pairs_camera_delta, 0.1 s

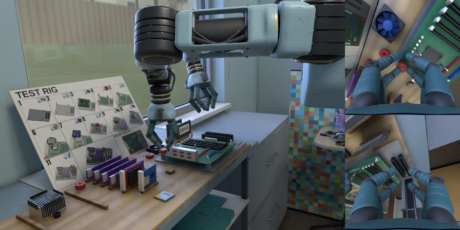R 125 -30 1061, 25 96 -11, 84 -16 52, 23, tips 19 -20 131, 19 19 131, -19 19 131, -19 -19 131. L -29 89 889, 5 96 28, 100 -3 -8, 11, tips 18 14 131, 19 -13 131, -19 -11 130, -19 17 132. Base. Camera 342, -5 -97 -22

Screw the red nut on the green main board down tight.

R: position x=-1 y=+0 z=+1 rotation rx=+0.0 ry=+0.0 rz=-0.1 grip=+1 thumb thumb_x=+0 thumb_y=+0 thumb_z=+0 index index_x=+0 index_y=+0 index_z=+0 middle middle_x=+0 middle_y=+0 middle_z=+0 ring ring_x=+0 ring_y=+0 ring_z=+0 | L: position x=+0 y=+5 z=+2 rotation rx=+0.5 ry=+0.7 rz=-0.2 grip=+1 thumb thumb_x=+0 thumb_y=+0 thumb_z=+0 index index_x=+0 index_y=+0 index_z=+0 middle middle_x=+0 middle_y=-13 middle_z=+5 ring ring_x=+0 ring_y=-3 ring_z=-1 | base forward=+0 left=+0 turn_left=+0.0
